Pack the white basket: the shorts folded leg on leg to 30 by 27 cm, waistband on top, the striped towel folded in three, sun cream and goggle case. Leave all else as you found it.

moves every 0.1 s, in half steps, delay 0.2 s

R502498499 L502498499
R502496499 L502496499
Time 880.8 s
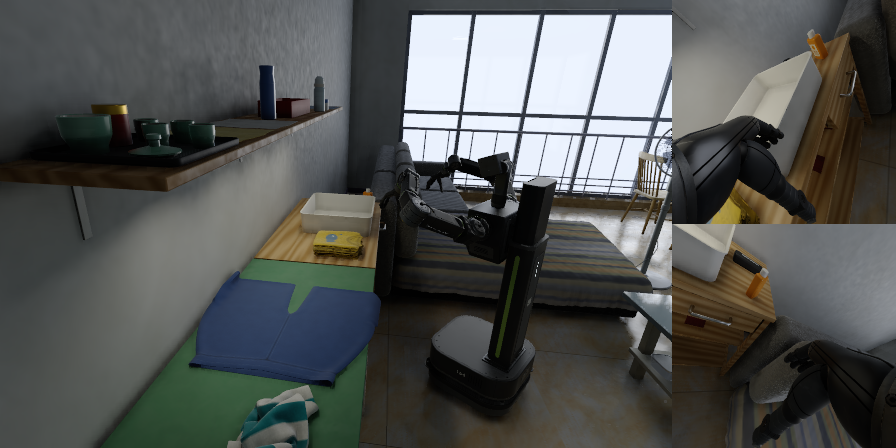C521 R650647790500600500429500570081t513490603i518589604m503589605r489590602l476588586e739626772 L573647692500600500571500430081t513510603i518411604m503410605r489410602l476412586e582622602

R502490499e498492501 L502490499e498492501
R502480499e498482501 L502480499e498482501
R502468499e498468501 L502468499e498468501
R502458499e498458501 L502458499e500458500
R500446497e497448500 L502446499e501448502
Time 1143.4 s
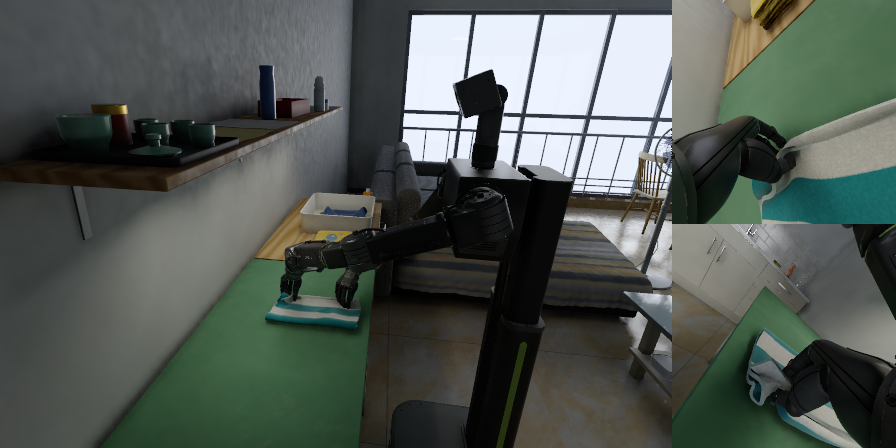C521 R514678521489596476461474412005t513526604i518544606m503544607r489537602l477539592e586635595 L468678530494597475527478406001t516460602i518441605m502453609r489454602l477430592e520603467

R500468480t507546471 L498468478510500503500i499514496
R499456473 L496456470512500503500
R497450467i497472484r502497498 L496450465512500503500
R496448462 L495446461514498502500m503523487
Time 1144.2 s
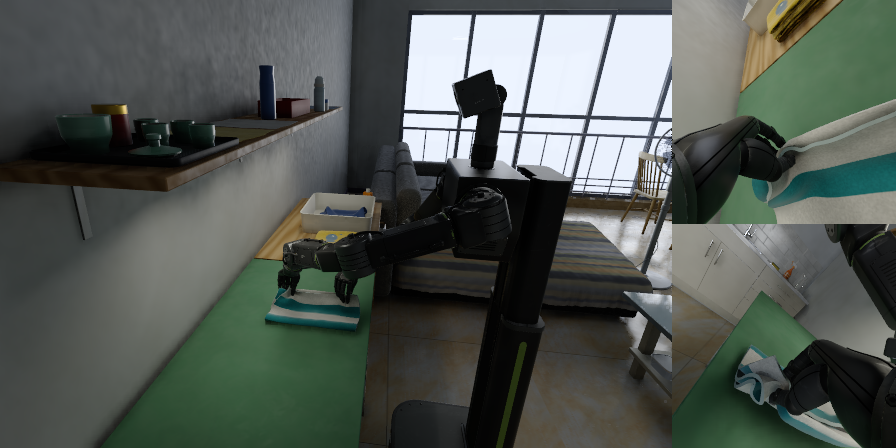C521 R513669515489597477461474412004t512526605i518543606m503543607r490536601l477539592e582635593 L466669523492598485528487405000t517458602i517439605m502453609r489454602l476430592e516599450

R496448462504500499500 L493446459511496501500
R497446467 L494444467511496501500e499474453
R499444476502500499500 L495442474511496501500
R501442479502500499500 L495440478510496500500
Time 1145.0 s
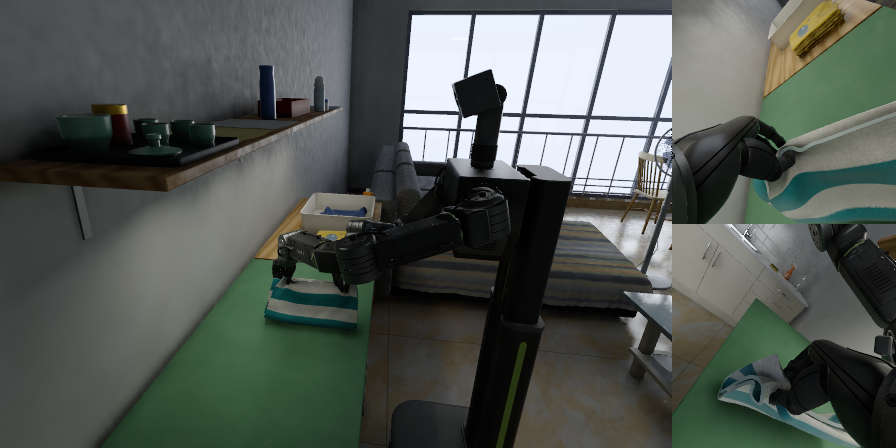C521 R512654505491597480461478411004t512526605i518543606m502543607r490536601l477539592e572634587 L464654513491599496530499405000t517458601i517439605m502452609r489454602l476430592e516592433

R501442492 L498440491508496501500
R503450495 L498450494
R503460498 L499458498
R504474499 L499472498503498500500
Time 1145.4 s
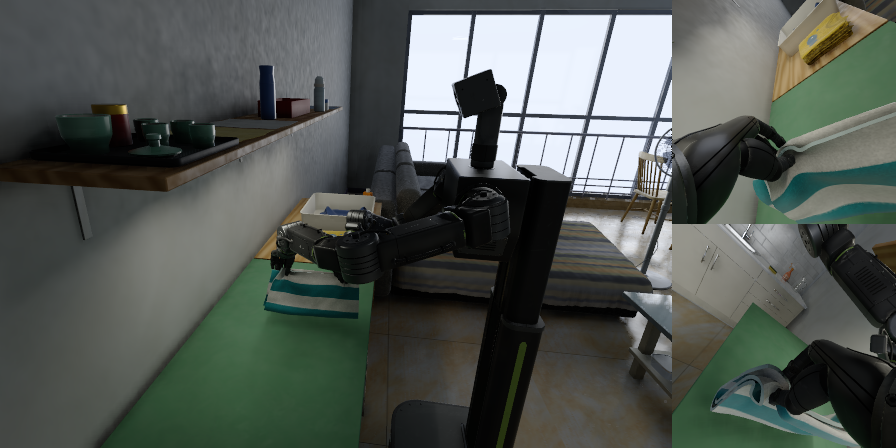C521 R511644503491598481461479411004t512526605i518543606m502543607r490536601l477539592e568632585 L464644511490600500531503405000t517458601i517439605m502452609r489454602l476430592e517589428

hold
hold
hold
hold
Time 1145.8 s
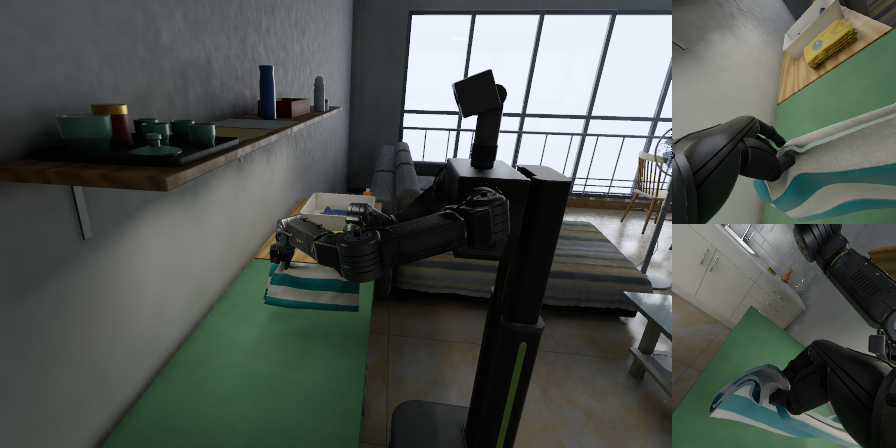C521 R511638503491598481461479410004t512526605i518543606m502543607r490536601l477539592e565631585 L464639511490599502532505406000t517458601i517439605m502452609r489454602l476430592e517587427

hold
hold
hold
hold
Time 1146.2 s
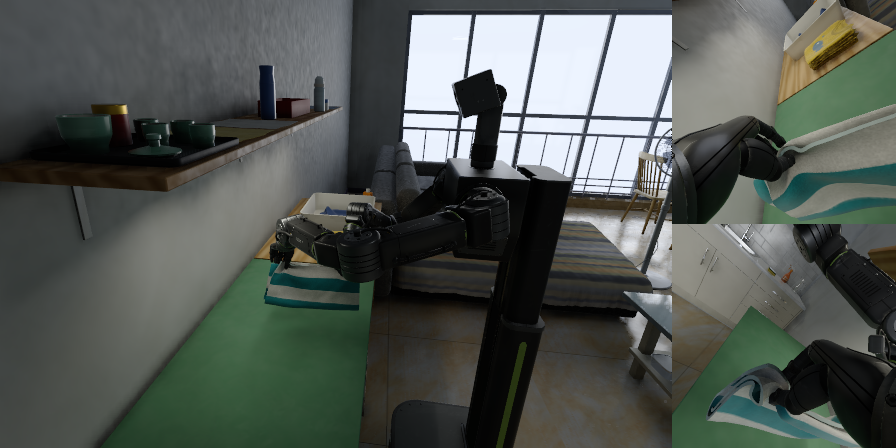C521 R511638503491598481461479410004t512526605i518543606m502543607r490536601l477539592e565631585 L464638511490599502532505406000t517458601i517439605m502452609r489454602l476430592e517587427

hold
hold
hold
hold
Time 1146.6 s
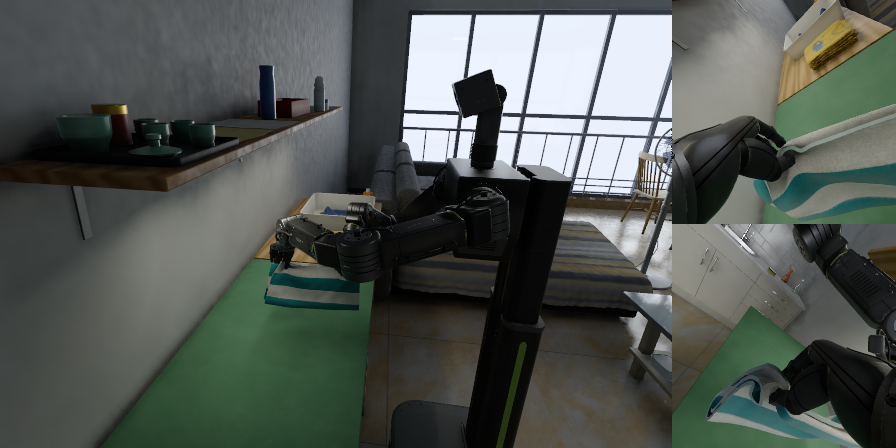C521 R511638503491598481461479410004t512526605i518543606m502543607r490536601l477539592e565631585 L464638511490599502532505406000t517458601i517439605m502452609r489454602l476430592e517587427

hold
hold
hold
R498492497 L495488497
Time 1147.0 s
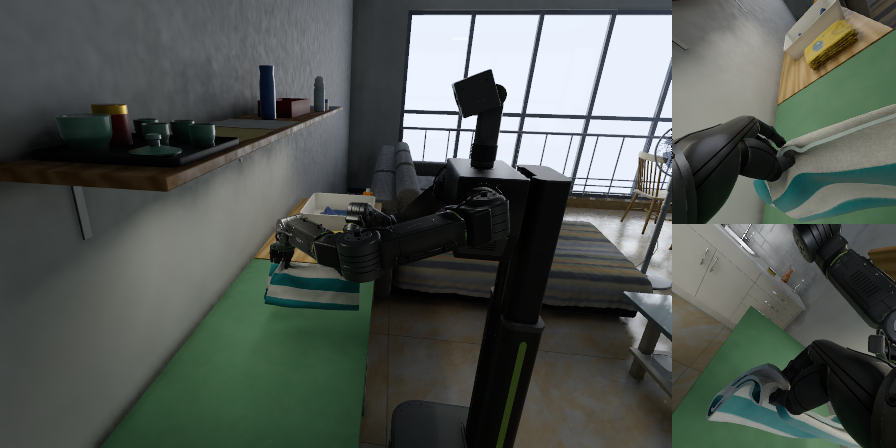C521 R511638503491598481461479410004t512526605i518543606m502543607r490536601l477539592e565631585 L464638511490599502532505406000t517458601i517439605m502452609r489454602l476430592e517587427

R491480495497502502500 L488478494501498502500
R477462490492502503500 L476458489
R466446486488502504500 L466444483504496502500e496474501
R458436482487500506500 L458432479504496502500
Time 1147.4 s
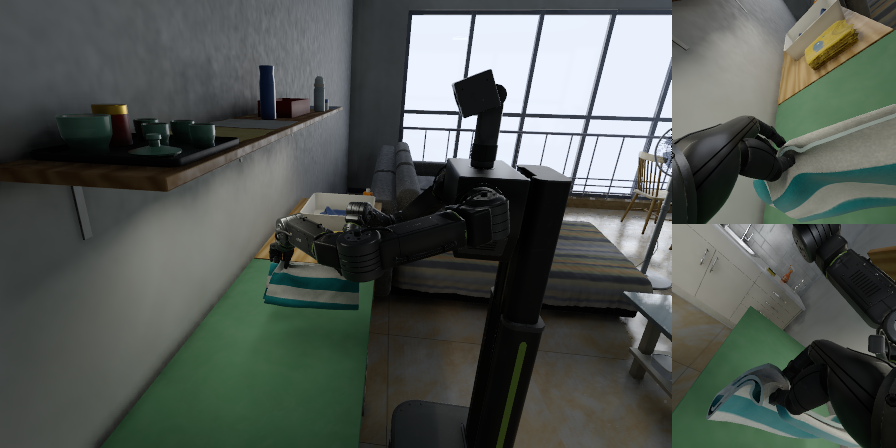C521 R511637502491598480461478411004t512526605i518543606m502543607r490536601l477539592e564630584 L463637510490599502532506406000t517458601i517439605m502452609r489454602l476430592e517587427

R456430479485500507500 L454426477505494503500
R454428480483500508500e457474481 L453424476
R456428479483500508500 L456424476505496503500
R462438484485500507500i496472483 L464438480504496502500
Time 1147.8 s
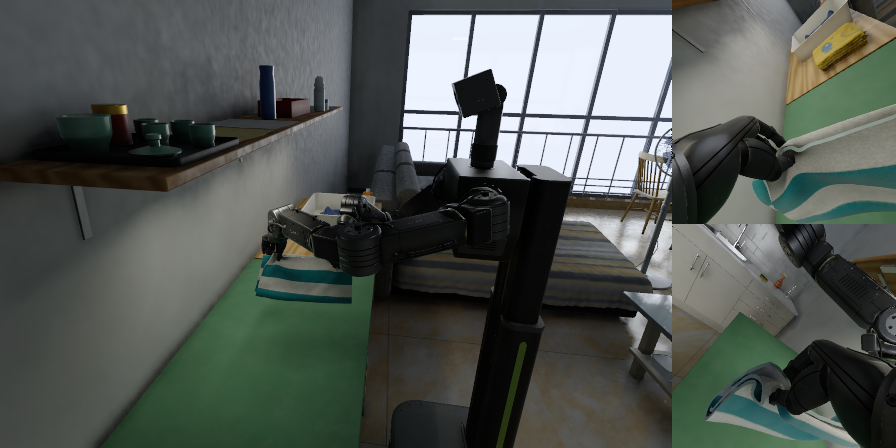C521 R506630500489596476461473412004t512526605i518543606m502543607r490536601l477539592e559628582 L458630508490599504533507406000t517458601i517439605m502452609r489454602l476430592e516583427

R472452487 L473450485
R484470492m503482489 L484470492
hold
hold
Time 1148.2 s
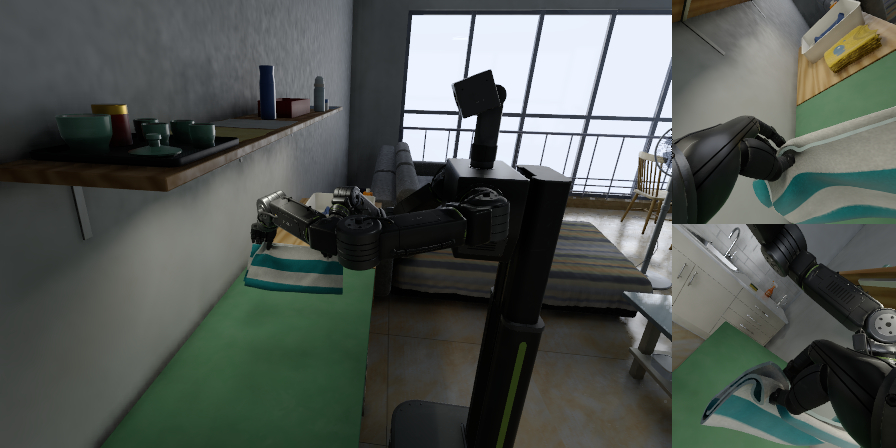C521 R498619497486593467462464414004t512527605i518543606m502543607r490536601l477539592e554624579 L451619504488599506535510407000t517458601i517439605m502452609r489454602l476430592e515580427

hold
hold
R503500500498500501500
B500497500
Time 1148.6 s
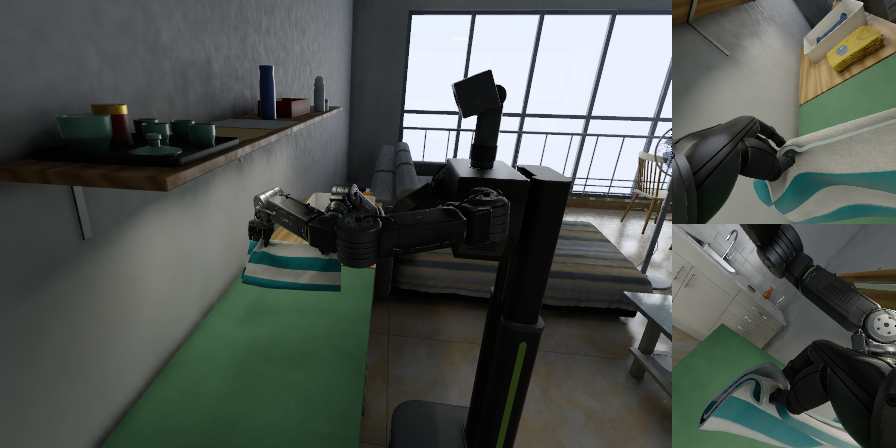C521 R497617496485593467462463415004t513527605i518543606m503543608r490536601l477539592e552623578 L450617504488599507536510407000t517458601i517439605m502452609r489454602l476430592e515579428

B500493500
B500487500
R505498506 B500481500
B500475500
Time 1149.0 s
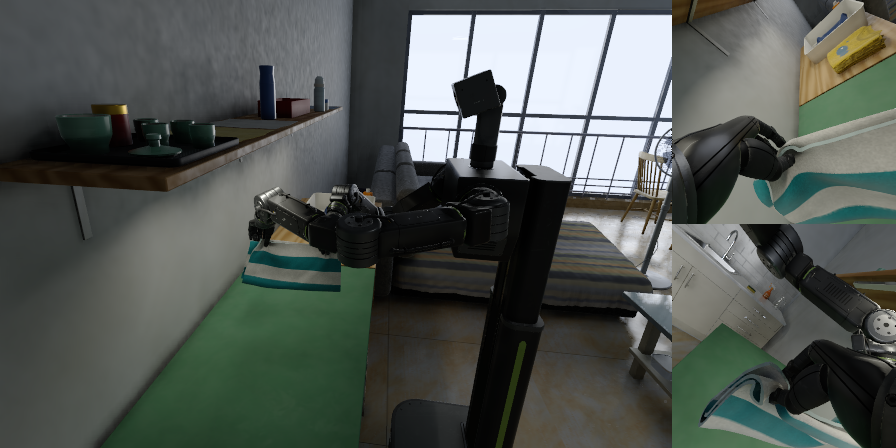C521 R497617497485593466463463415004t513527605i518544606m503543608r490536601l477539592e553624579 L450617505488599507536511407000t517458601i517439605m502452609r489454602l476430592e515579429

B500470500
B500465500
L503498500 B501461500
B501456500
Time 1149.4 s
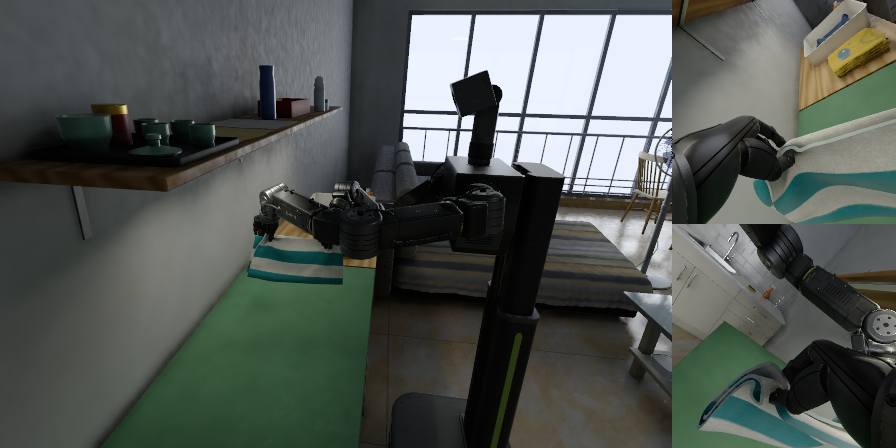C521 R499617508485593466463463415004t513527605i518544606m503543608r490537601l477539592e555624589 L452617516488599507536510407000t517458601i517439605m502452609r489454602l476430592e517579438

B500451500
B500446500
B500442500
B500438500
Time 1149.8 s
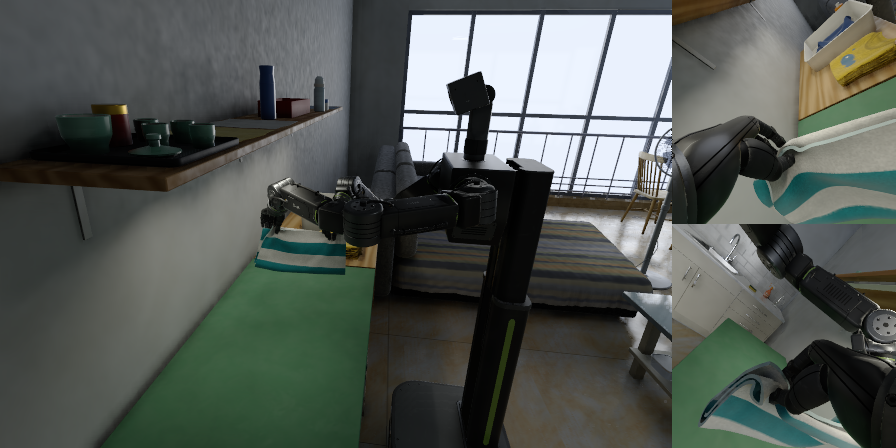C521 R501617526485593466463463415004t513527605i518544606m503543608r490537601l477539592e557624606 L454617534488599507536511407000t517458601i517439605m502452609r489454602l476430592e520579455

B500435500
B501432499
B501430499
B500427500
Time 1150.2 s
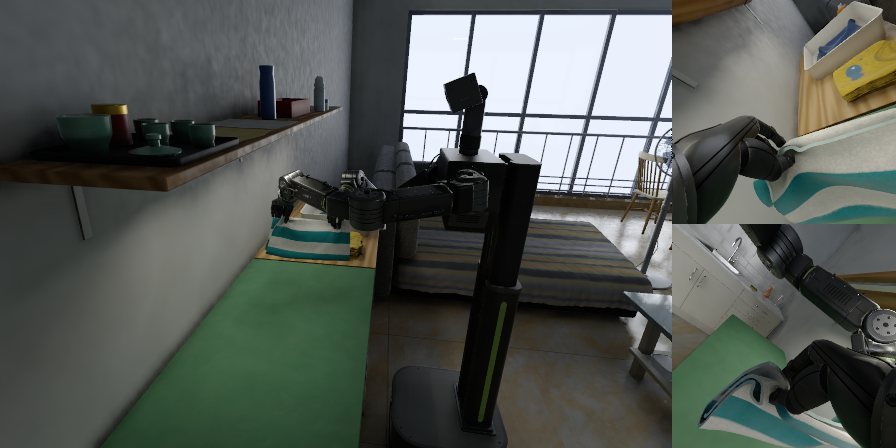C521 R505617552485593466463463415004t513527605i518544606m503543608r490537601l477539592e561624631 L458617560488599507536510407000t517458601i517439605m502452609r489454602l476430592e523579480

B500425500
B500423500
B501422500
B501421500
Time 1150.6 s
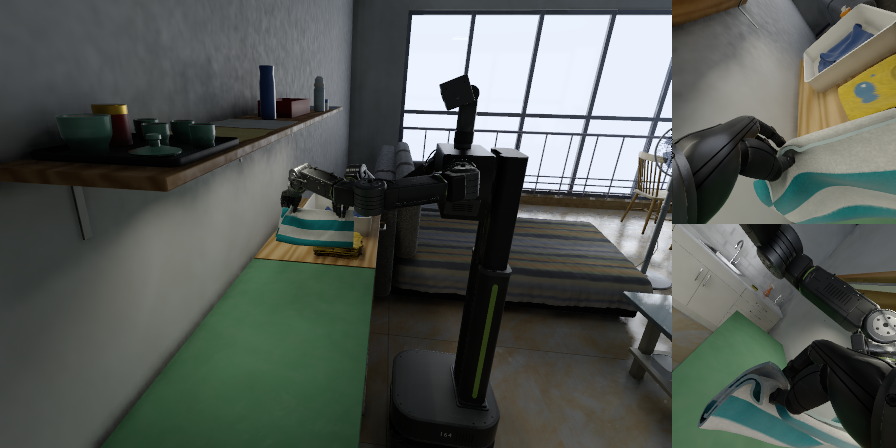C521 R510617582485593466463463415004t513527605i518544606m503543608r490537601l477539592e565624660 L463617589488599507535510407000t517458601i517439605m502452609r489454602l476430592e528579509

B501421500
B500421500
B500421500
B500422500
